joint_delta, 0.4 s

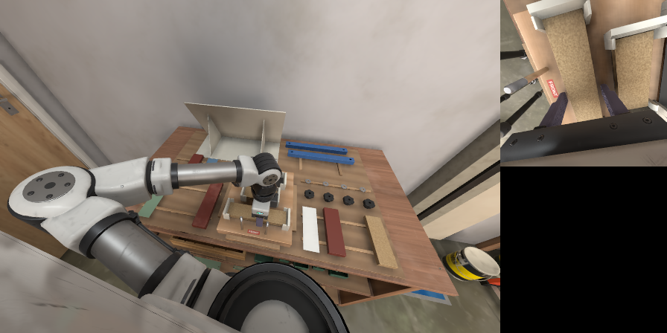R joints -87 103 92 143 84 78 27, 522 79 67, 0 0 -100, 99 13 0, 63. Torso joints 618. Base. Camera 246 26 591, 66 22 -72, 32 -95 0

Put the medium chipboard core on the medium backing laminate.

R490532377482380553578500
